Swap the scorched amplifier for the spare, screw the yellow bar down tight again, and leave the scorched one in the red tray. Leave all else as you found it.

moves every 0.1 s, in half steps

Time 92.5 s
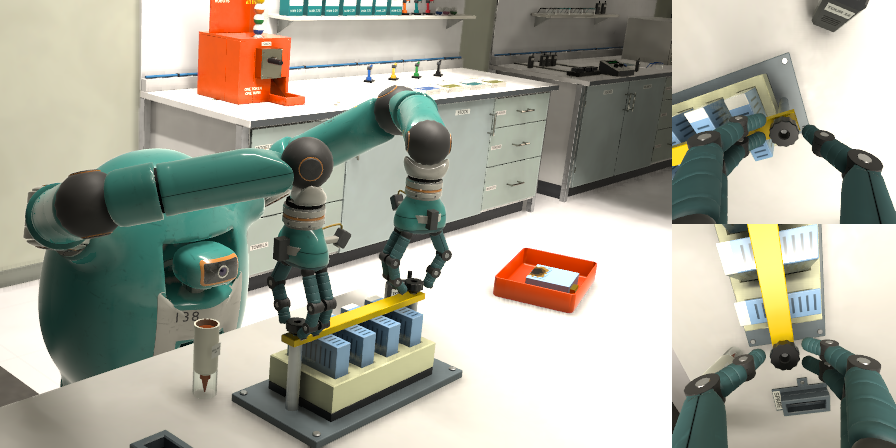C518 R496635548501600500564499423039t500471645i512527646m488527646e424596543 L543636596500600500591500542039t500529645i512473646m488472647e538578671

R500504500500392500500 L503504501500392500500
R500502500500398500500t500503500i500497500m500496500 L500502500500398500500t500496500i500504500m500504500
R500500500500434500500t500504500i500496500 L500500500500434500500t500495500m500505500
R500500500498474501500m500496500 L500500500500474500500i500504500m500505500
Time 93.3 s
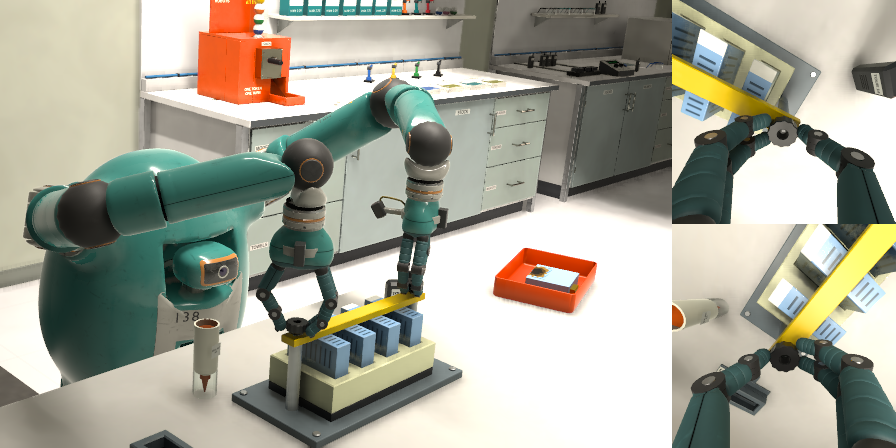C518 R496635548501600499600499493027t500477645i512521646m488522647e424599542 L543636596500600500533500594027t500523646i512478647m488479647e536576671

Ri500499500m500501500 Lt500487495i500509497m500510497
R500502500500508500500t500513496i500492497m500491497 L498500501500508500500t500474488i500519493m500519492
R500502500500522500500t500526489i500482493m500481493 L498500501500522500500t500470485i500523491m500523490
R500500500502556499500t500535482i500474488m500473488e499488503 L499500498500556500500
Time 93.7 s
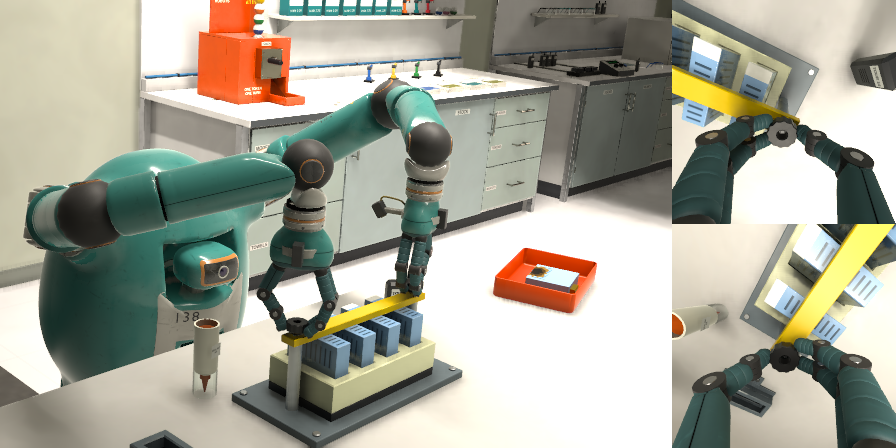C518 R496636548500600499599499485024t500478645i512519645m488520646e424599542 L543636596500600500540500592023t500520645i512480646m488481646e537576671

R500500500502590499500t500532483 L499500498500590500500t500470484i500524490m500524489
R500500500500606500500t500532483m500474489 L497498499500606500500t500467482i500526489m500526488
R499498498500608500500i500475489 L497498499500610500500e509512500
R499498498500610500500 L497498499500610500500
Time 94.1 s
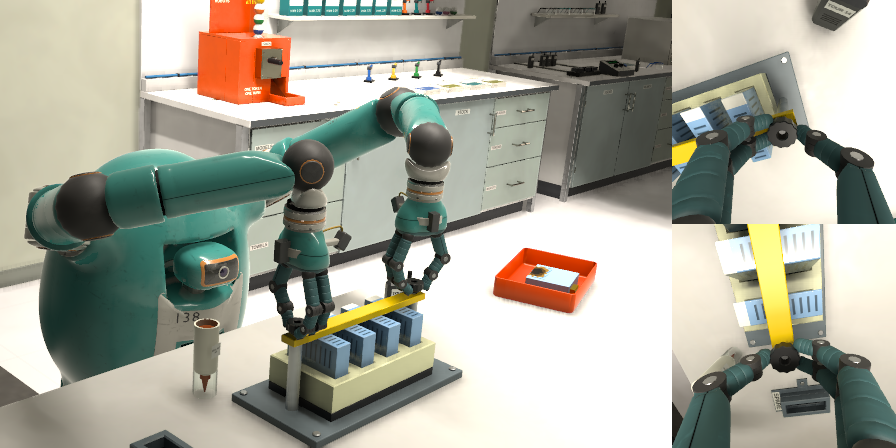C518 R496636548501600500564499423022t500479644i512518645m488519646e424597543 L543636596499600500591501542022t500520645i512480646m488481646e539579671

R499498498500610500500 L496498500500610500500m500526489
R499498498500610500500e497482506 L496498502500610500500
R497498499500610500500 L496498502500610500500
R497498499500610500500 L496498502500610500500
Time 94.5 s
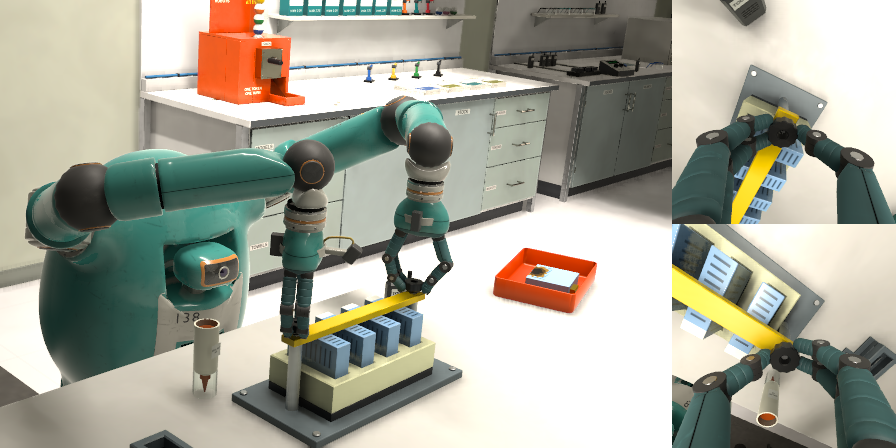C518 R497636548501600500477500403022t500479644i512518645m488519646e423594543 L543636596499600500589501453022t500520645i512481646m488481646e542583671

R497498499500608500500 L496498502502610499500
R496498500500610500500 L496498502500610500500
R496498502500610500500e495482507 L497498504500610500500e507512501
R496498502500610500500 L497498504500610500500
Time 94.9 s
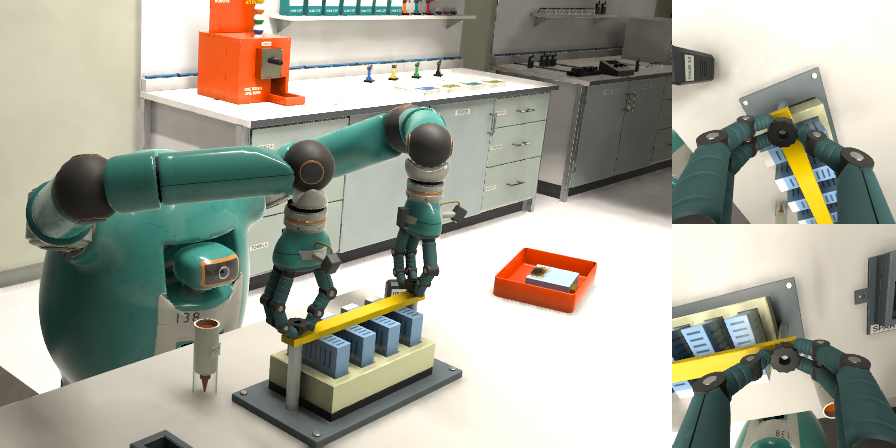C518 R497636547501600499413500450022t500479644i512518645m488519646e423591545 L543636596499600500527500404022t500520645i512481646m488481646e544587670

R496498502500608500500 L497498504500610500500
R496498502500608500500 L499498503500610500500
R496498502500610500500 L499498503500610500500
R497498504500610500500e498480508 L499498503500610500500e503510501
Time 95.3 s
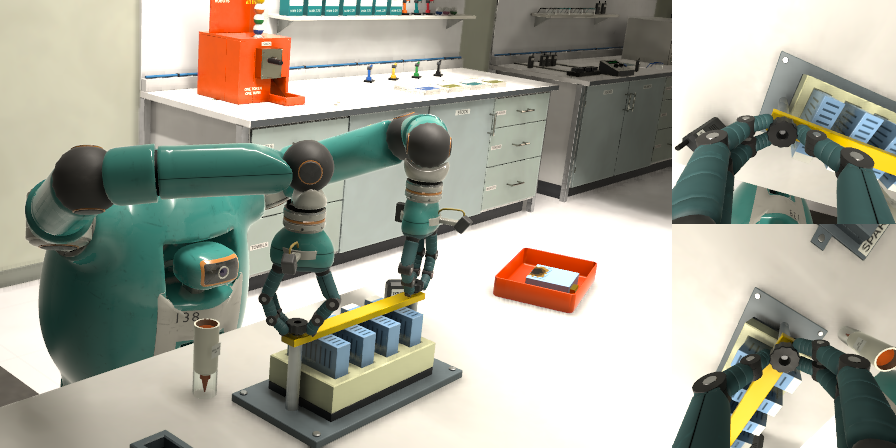C518 R497636547501600499402501519022t500479644i512518645m488519646e422588546 L543636596499600500457500410022t500520645i512480646m488481646e545591670

R497498504500610500500 L499498503500610500500
R497498504500608500500 L499498503500610500500
R497498504500608500500 L501498502498610501500
R499498503500610500500 L501498502498610501500
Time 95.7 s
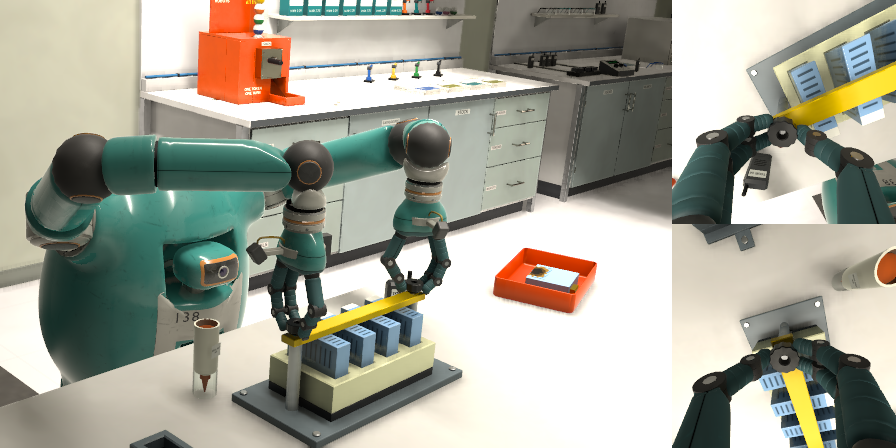C518 R496636547501600499456501590022t500479644i512518645m488519646e421585548 L543636596499600500402499480022t500520645i512480646m488481646e546593669

R499498503500610500500e500478513 L501498502500610500500
R499498503500608500500 L500498500500608500500
R499498503500608500500 L500498500500608500500e501506497
R501498502500610500500 L500498500500610500500
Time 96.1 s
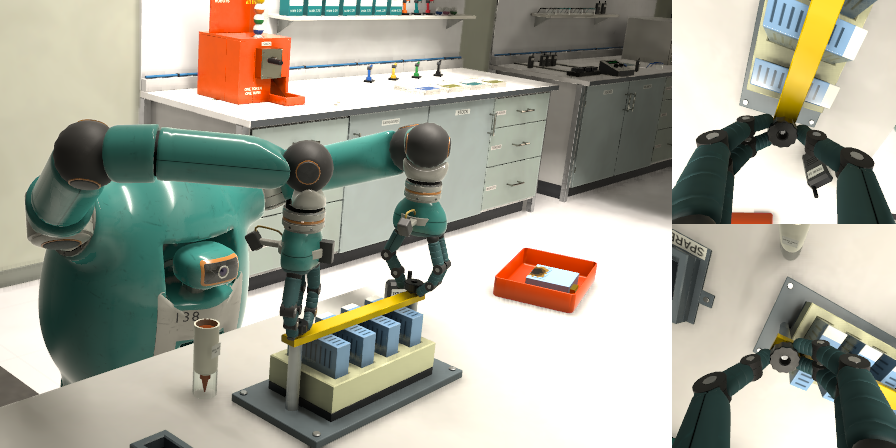C518 R496636547500600500535500594022t500479644i512518645m488519646e421580550 L543636596500600500418500558022t500520645i512480646m488481646e547596669

R501498502500610500500 L499498498500610500500
R500498500500610500500 L499498498498610501500
R500498500500602500500t500525488i500482493m500480492 L499498498499604503500t500474488i500519493m500520492
R500498500500568500500t500509497i500494498m500493498 L498498496501568502500t500491497i500507498m500507498
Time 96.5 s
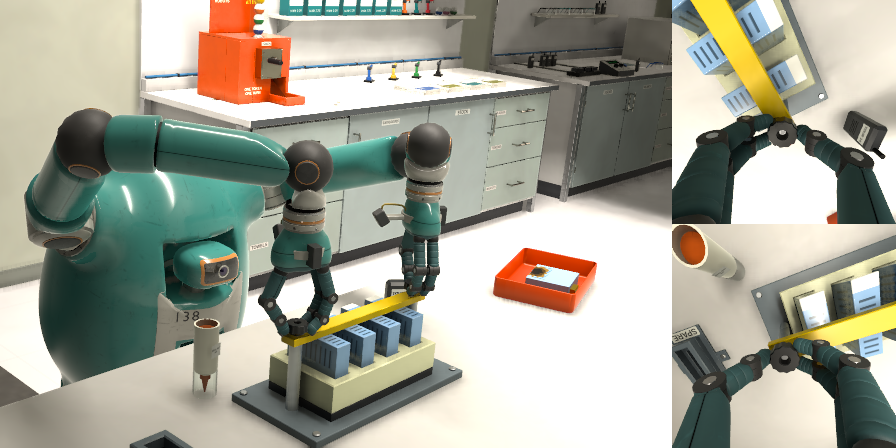C518 R496636548500600500587500549022t500479644i512518645m488519646e421577553 L543637596499600500475500597023t500520645i512480646m488481646e548599668

R500498500500528500500t500499500i500501500m500501500 L498498496500528500500t500501500i500499500m500499500
R499496498500496500500t500498500i500502500m500502500 L496496497500498500500t500502500i500498500m500498500
R499494498500474500500t500497500i500503500m500503500 L497494499500474500500t500502500i500496500m500496500
R500496500500440500500t500497500i500503500m500504500 L497496499500438500500t500503500i500496500m500496500e496484502
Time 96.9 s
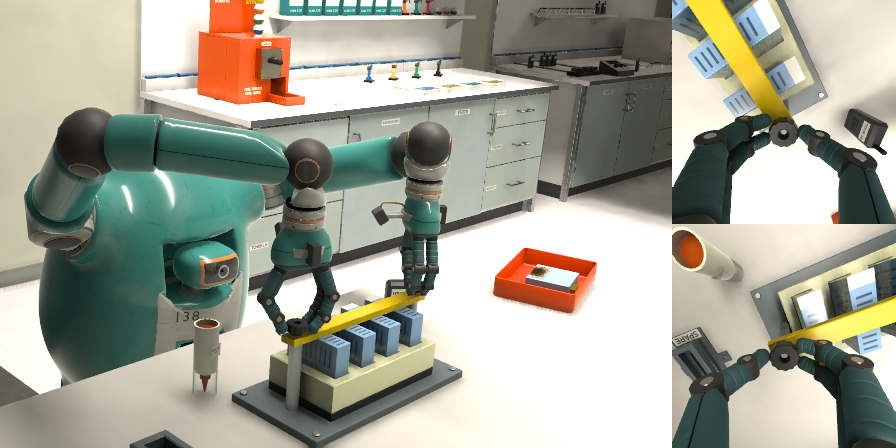C518 R496635548501600500586499551029t500475645i512521646m488522646e421577553 L543636596499600500473500596029t500524645i512478646m488478646e548599668

R500498500500408500500t500495500i500506500m500506500e501510493 L500498500500408500500t500505500i500495500m500494500
R500502500500394500500 L500500500500394500500i500496500
R500498500500392500500t500498500 L500498500500392500500
R498502501500392500500t500499501i500502501 L500500500500392500500
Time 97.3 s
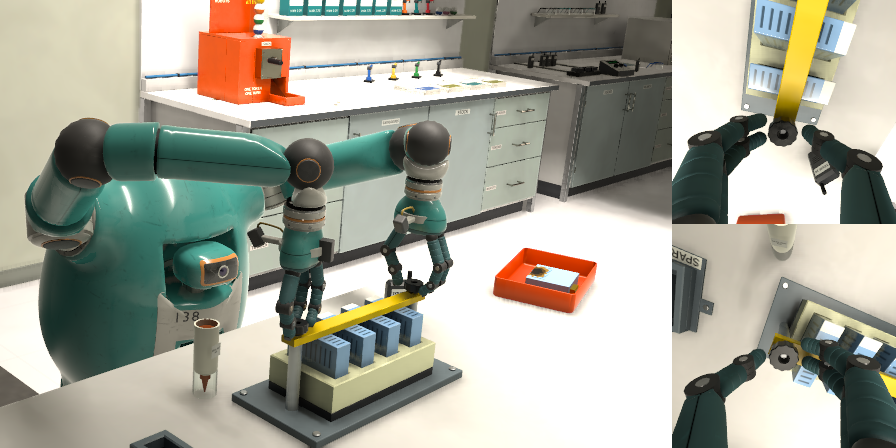C518 R496635548500600500525500597039t500471645i512527646m488527646e422580550 L543636596499600500413499549038t500529645i512473646m488473647e547596669

R500500500500390500500 L500500500500392500500
R500498500500390500500 L500498500500390500500
R500500500500392500500 L501500502500390500500i500499500e495482503
R500500500500392500500e499510494 L501500502500392500500
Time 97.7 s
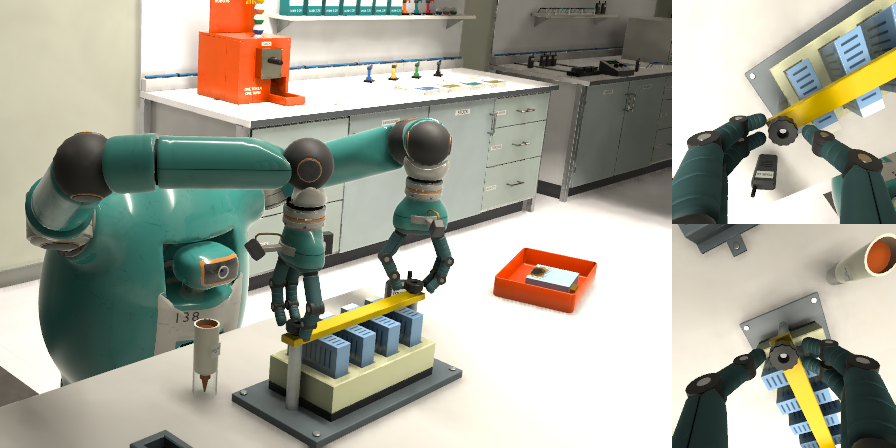C518 R496635548500600500446500584040t500471646i512527647m488528646e422584548 L543636596499600500405499470039t500529645i512473646m488473647e546593669

R500500500500390500500 L500498500500392500500
R501498502499390498500 L500498500500390500500
R500498500500392500500 L500498500500390500500
R500500500500392500500 L500500500500392500500e492482502
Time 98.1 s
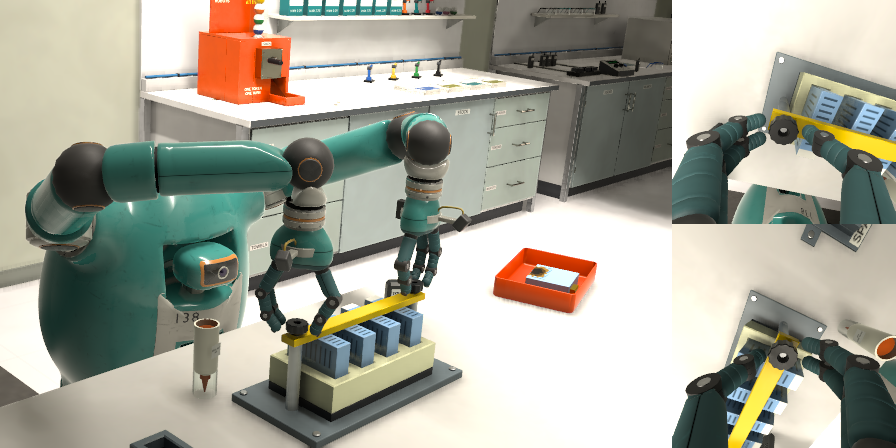C518 R496635548500600500402500519040t500471646i512527647m488528646e422587546 L543636596499600500457499410039t500529645i512472646m488473647e545591670

R501500502500392500500 L500500500500392500500
R500500500500392500500 L500498500500392500500
R500500500500390500500 L501502502500392500500
R500500500500390500500e501508497 L500500500500390500500
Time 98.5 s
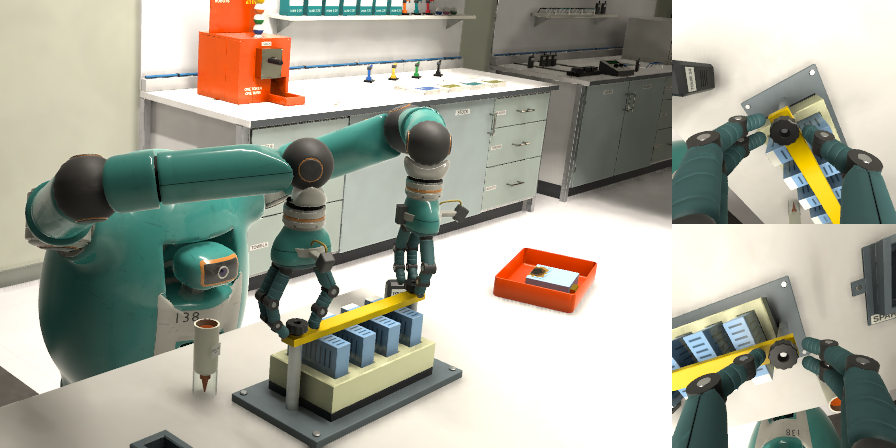C518 R496635548500600500419500441040t500471646i512527647m488528646e423591544 L543636596500600500536500407039t500529645i512472646m488473647e544587671

R501500502500392500500 L500500500500390500500
R500500500500392500500 L500498500500392500500
R500502500500392500500 L500502500500392500500e489480501
R500498500500392500500 L500500500500392500500
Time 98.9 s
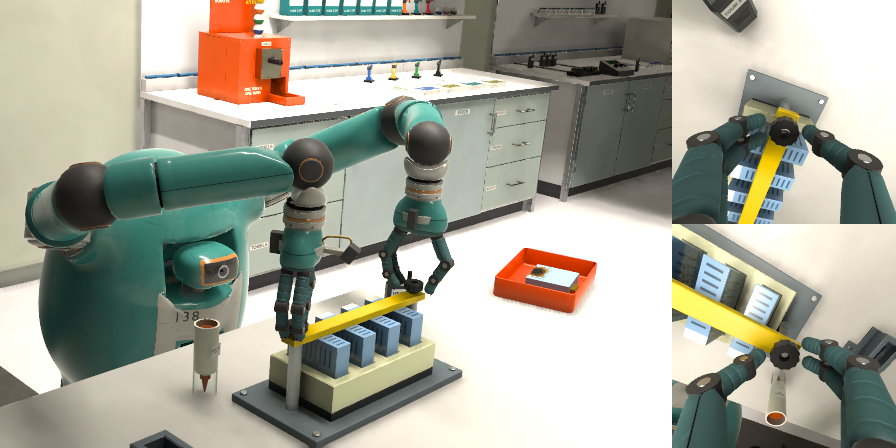C518 R496635548501600500487500401040t500471646i512527647m488528646e423593544 L543636596500600500592500462039t500529645i512472646m488473647e542583671

R500498500500390500500 L500498500500392500500
R500498500500390500500 L500498500500390500500
R500500500500392500500e504506498 L500500500500390500500
R500502500500392500500 L500500500500392500500
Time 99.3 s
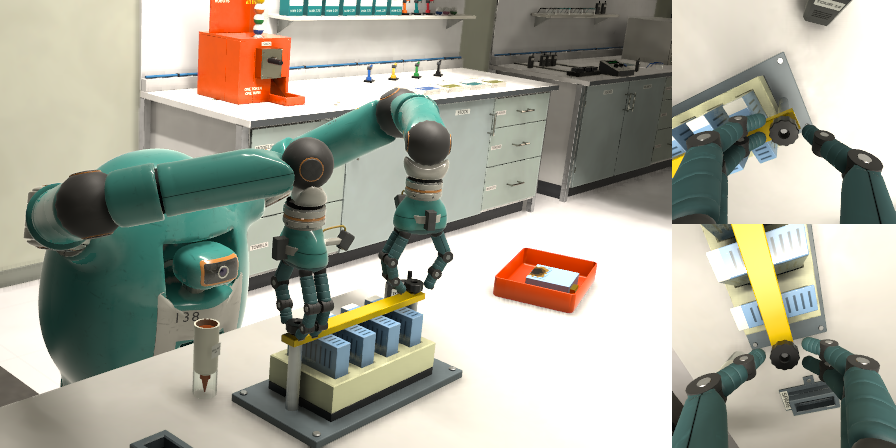C518 R496635548501600500563499423040t500471646i512527647m488528646e424596543 L543636596500600500591500541039t500529645i512472646m488473647e539580671

R500502500500390500500 L501502502500392500500e486480499
R500502500500390500500 L500502500500392500500
R500502500500398500500t500505500i500495500m500496501 L500502500500398500500t500496500i500503500m500504500
R500504500501436502500t500506500 L500502500500434500500t500495500i500504500m500505500
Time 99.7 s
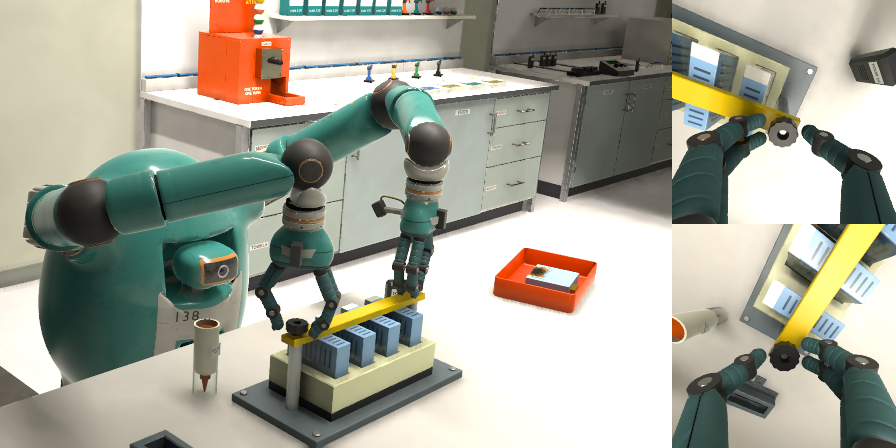C518 R496636548501600500599499487036t500473646i512525647m488526647e424599542 L543636596500600500538500592036t500527645i512473646m488474647e536576670

R500502500500474500500i500494500m500495500 L500500500498474501500
Rt500506500i500494500m500494500 Lt500496500i500504500m500505500
Rt500501500i500494500m500494500 L501500502500500500500t500496500i500504500m500505500
Ri500494500m500494500 L500500500t500496500m500505500
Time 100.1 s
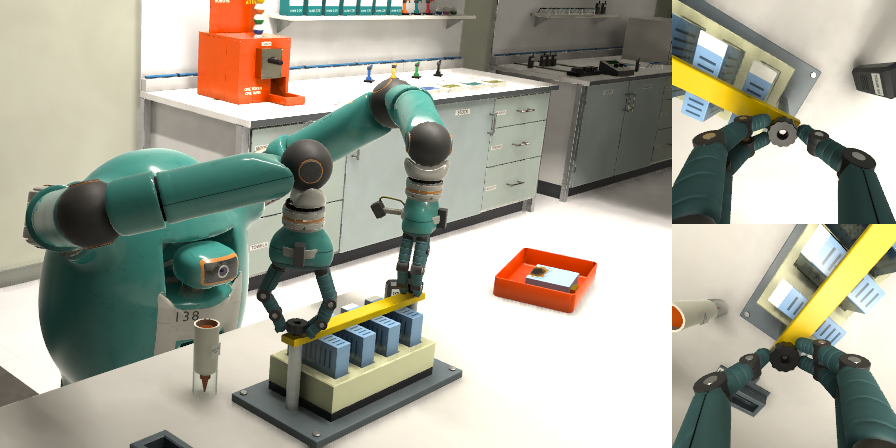C518 R496636548501600500600499493027t500477646i512520647m488522647e424599542 L543636596499600500533500594028t500523645i512477646m488478647e536576671

Rt500508497i500495498m500495498 Lt500501500i500504501m500500499
R500500500t500522491i500486494m500486494 Lt500501500i500504501m500499500
R500500500500508500500t500534483i500477489m500477489 L500500500500508500500t500494498i500503499m500505498
R500498500500522500500t500536481i500474488m500474488 L500500500500522500500t500480492i500512495m500516495
R500498500500556500500 L500500500500556500500t500477491i500514494m500517494
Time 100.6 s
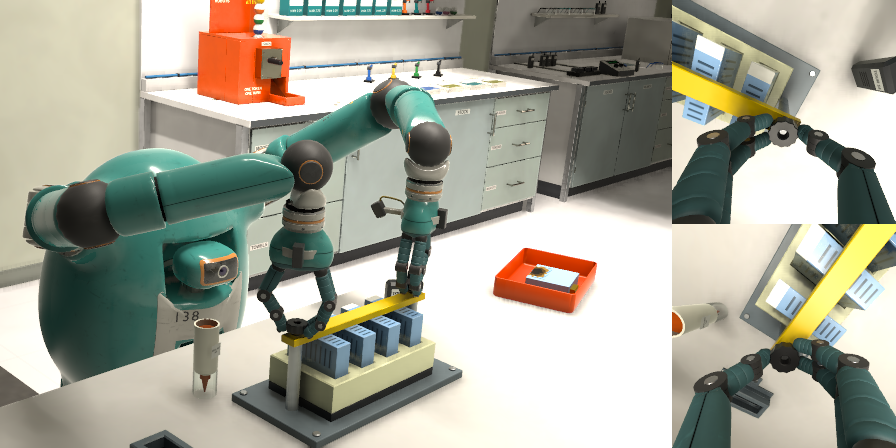C518 R496636548501600500599499488022t500479645i512518646m488520646e424599542 L543636596499600500537500593026t500522645i512480647m488479646e537576671

R502498499500590500500 L500500500500590500500t500476490i500516494m500518494
R501498497500606500500t500533482e497484504 L500500500500606500500t500475489i500517493m500519493
R499498498500608500500 L499498498500608500500t500476489e510514501
R499498498500610500500 L497500499500608500500
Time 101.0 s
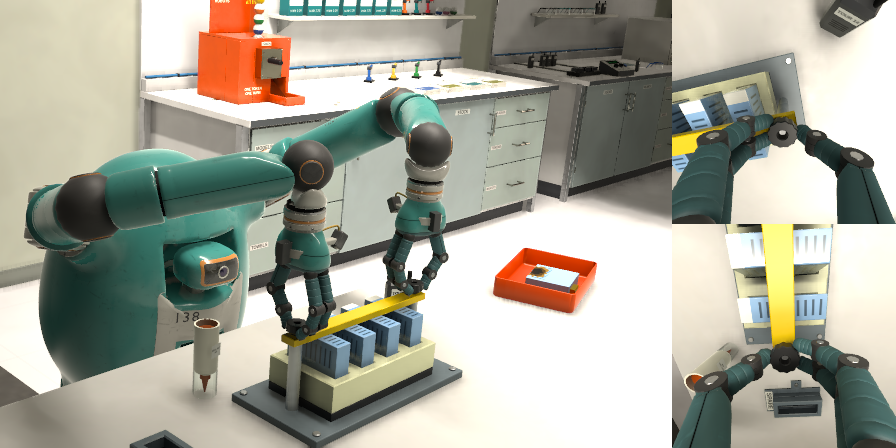C518 R496636548501600500564499423022t500480645i512518646m488520646e424597542 L543636596499600500591501542023t500520645i512481646m488480646e539580671

R499498498500610500500 L497498499500610500500
R497498499500610500500 L497498499500610500500t500474488i500518493m500520492
R497498499500610500500 L497498499500610500500t500471486i500521491m500523491
R497498499500610500500e497482506 L496498502500610500500t500468483i500523489m500525489e506512499
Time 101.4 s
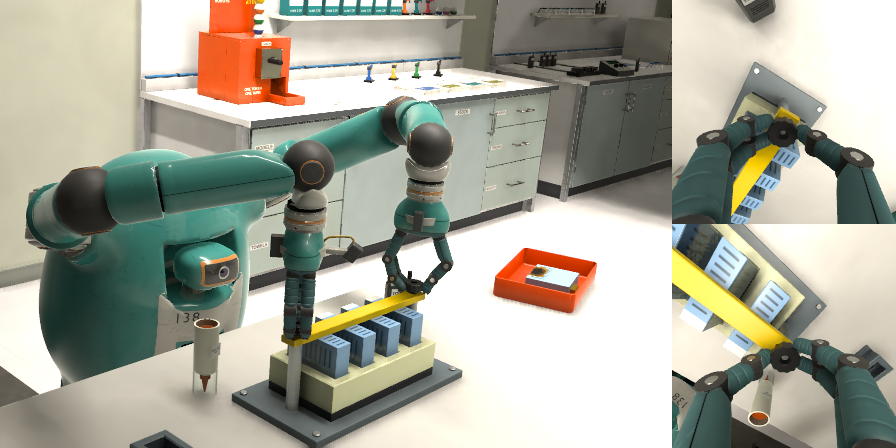C518 R497636548501600500498500400022t500480645i512518646m488520646e423595543 L543636596499600500596501472023t500520645i512481646m488481646e542584671

R496498500500610500500 L496500502500608500500t500467482i500525489m500527488
R496498500500610500500 L496498502500608500500i500524489
R496498500500608500500 L496498502500610500500
R496496502500608500500 L496498502500610500500
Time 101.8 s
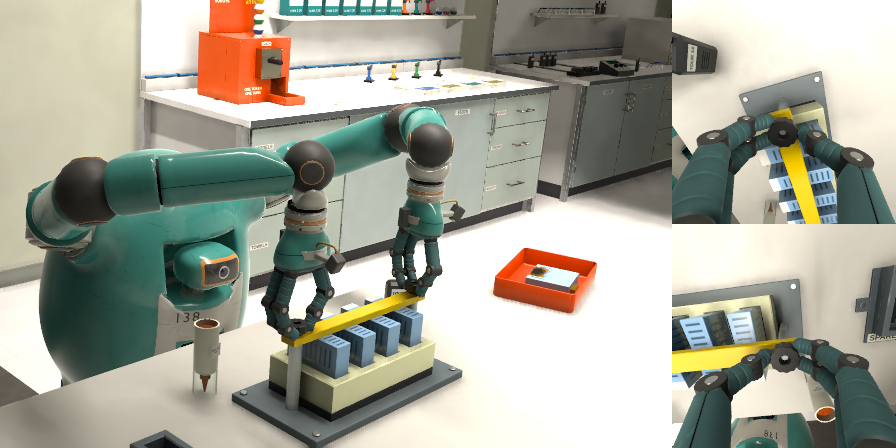C518 R497636547501600499419500441022t500480645i512518646m488520646e423591544 L543636596499600500536500407022t500520645i512481646m488481646e544587670

R495496503500610500500e498480508 L496498502500610500500
R495498503500610500500 L497498504499610498500
R497498504500610500500 L497498504499610498500e504508498
R497496504502608499500 L497498504500608500500
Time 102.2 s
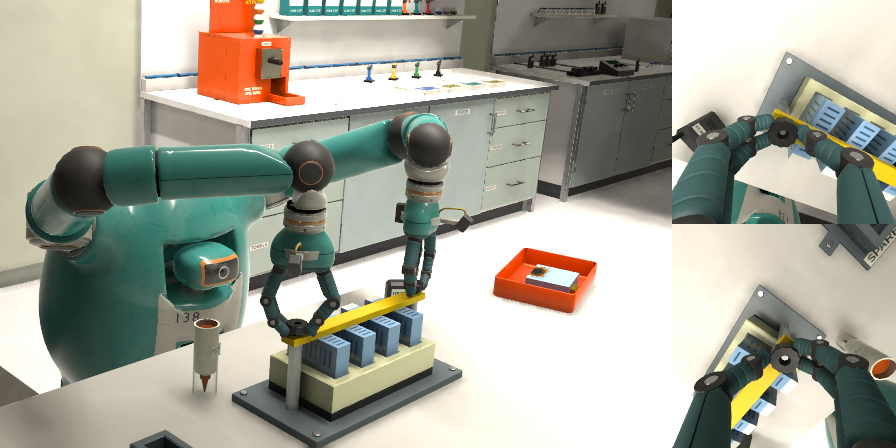C518 R497636547500600499402501519022t500480645i512518646m488520646e422588546 L543636596499600500456500410022t500520645i512481646m488481646e545590670

R497496504502608499500 L499498503500608500500
R497496504500610500500 L499498503500610500500
R497496504500610500500e500478512 L499498503500610500500
R500496504500608500500 L499498503500610500500
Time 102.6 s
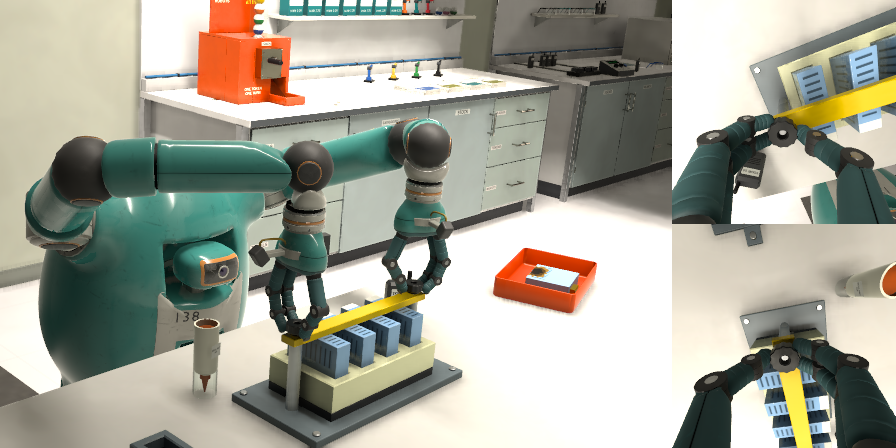C518 R496636547501600500447501585022t500480645i512518646m488520646e421585547 L543637596499600500404499471022t500520645i512481646m488481646e546594669

R500496504500608500500 L499498503500608500500
R500496504500610500500 L501498502500608500500e504506498
R499496503500610500500 L500498500500610500500
R501496502500610500500e501478515 L500498500498610501500
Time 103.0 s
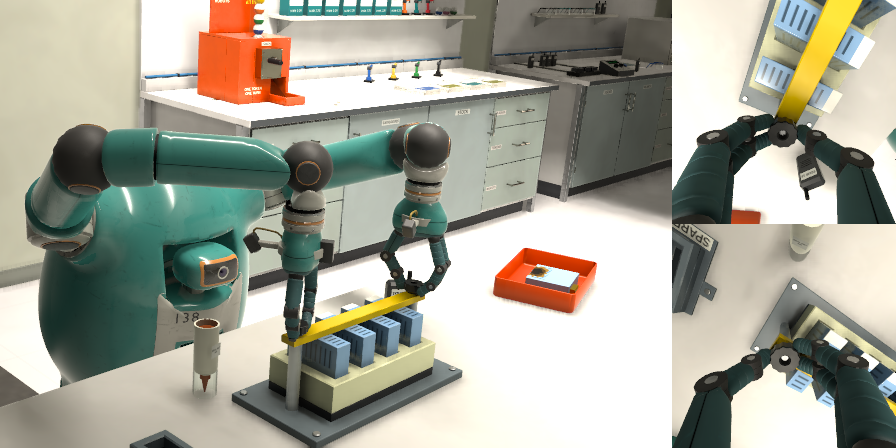C518 R496636547500600500525500597022t500480645i512518646m488520646e421582549 L543637596500600501413500549022t500520645i512481646m488481646e547596669

R501496502500610500500 L500498500498610501500
R501496502500608500500 L500498500500610500500
R500496500500602500500t500526488i500481492m500480492 L499498498500602500500t500474488i500519492m500520492
R502496499498568501500t500509497i500493498m500493498 L499498498500568500500t500491497i500507498m500507498
